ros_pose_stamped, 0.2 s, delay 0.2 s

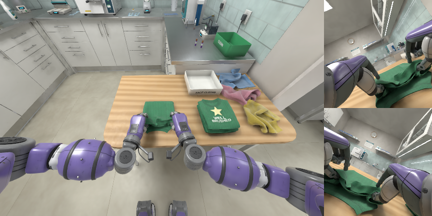R 459 -49 843, 64 23 -73, 74 3 67, 9, tips 15 29 125, 15 64 125, 7 44 75, -10 41 66. L 452 77 844, 66 -18 -73, -74 -2 -67, 9, tips 15 -30 124, 15 -64 125, 6 -44 74, -10 -40 66. Base. Head 0 52. Camera 160 0 1312, 62 0 -78, 0 -100 0
right_pose: {position: {x: 0.4589, y: -0.0487, z: 0.8427}, orientation: {x: 0.616, y: 0.697, z: 0.322, w: 0.177}}
right_gripper: {position: 0.0092}
right_thumb: {thumb_x: 0.0151, thumb_y: 0.0294, thumb_z: 0.1246}
right_index: {index_x: 0.0153, index_y: 0.0636, index_z: 0.1253}
right_middle: {middle_x: 0.0066, middle_y: 0.0437, middle_z: 0.0746}
right_ring: {ring_x: -0.0101, ring_y: 0.0407, ring_z: 0.0657}
left_pose: {position: {x: 0.4518, y: 0.0768, z: 0.8435}, orientation: {x: -0.641, y: 0.673, z: -0.317, w: 0.189}}
left_gripper: {position: 0.0092}
left_thumb: {thumb_x: 0.0152, thumb_y: -0.0296, thumb_z: 0.1242}
left_index: {index_x: 0.0150, index_y: -0.0641, index_z: 0.1254}
left_middle: {middle_x: 0.0061, middle_y: -0.0435, middle_z: 0.0744}
left_ring: {ring_x: -0.0099, ring_y: -0.0403, ring_z: 0.0659}
base: {forward: 0.0000, left: 0.0000, turn_left: 0.000}
head: {pan: -0.002, tilt: 0.902}

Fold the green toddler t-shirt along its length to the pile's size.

right_pose: {position: {x: 0.4580, y: -0.0486, z: 0.8419}, orientation: {x: 0.616, y: 0.697, z: 0.322, w: 0.177}}
right_gripper: {position: 0.0004}
right_thumb: {thumb_x: 0.0156, thumb_y: 0.0375, thumb_z: 0.1231}
right_index: {index_x: 0.0158, index_y: 0.0571, index_z: 0.1238}
right_middle: {middle_x: 0.0066, middle_y: 0.0437, middle_z: 0.0726}
right_ring: {ring_x: -0.0100, ring_y: 0.0407, ring_z: 0.0650}
left_pose: {position: {x: 0.4507, y: 0.0767, z: 0.8419}, orientation: {x: -0.641, y: 0.674, z: -0.316, w: 0.188}}
left_gripper: {position: 0.0040}
left_thumb: {thumb_x: 0.0152, thumb_y: -0.0326, thumb_z: 0.1237}
left_index: {index_x: 0.0155, index_y: -0.0611, index_z: 0.1249}
left_middle: {middle_x: 0.0061, middle_y: -0.0435, middle_z: 0.0734}
left_ring: {ring_x: -0.0100, ring_y: -0.0399, ring_z: 0.0653}
